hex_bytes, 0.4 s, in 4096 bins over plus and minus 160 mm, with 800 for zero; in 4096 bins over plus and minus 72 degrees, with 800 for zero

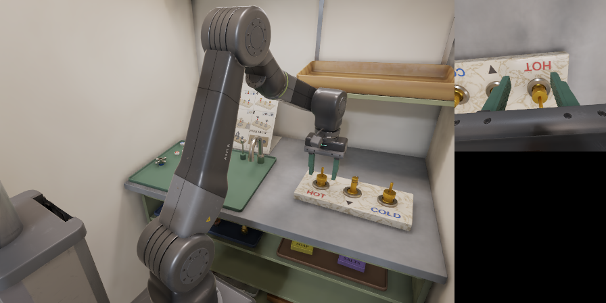R 267 486 744, 1 100 0, -86 1 51, 58. Camera 609, -3 47 88, 100 6 0

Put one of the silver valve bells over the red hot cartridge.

999C5B854800800800799
